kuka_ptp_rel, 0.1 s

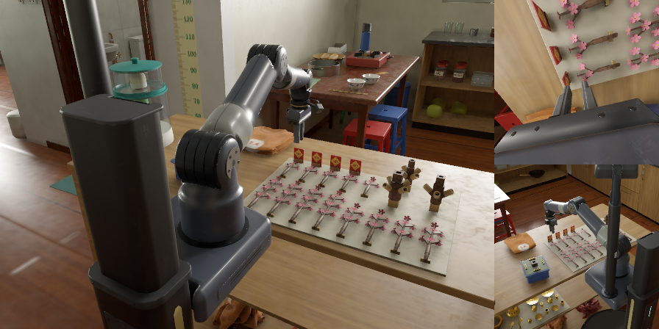R joints -7 74 31 0 74 -84, 717 83 885, 1 1 -100, -100 -2 -1, 22. Torso joints 543. Base. Camera -525 -459 1449, 76 47 -44, 52 -86 -3

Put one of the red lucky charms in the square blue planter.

PTP_REL {A1 0.00, A2 -0.04, A3 0.06, A4 0.00, A5 -0.03, A6 -0.01}
SET_base({forward 7.3, left 4.3, turn_left -0.13})
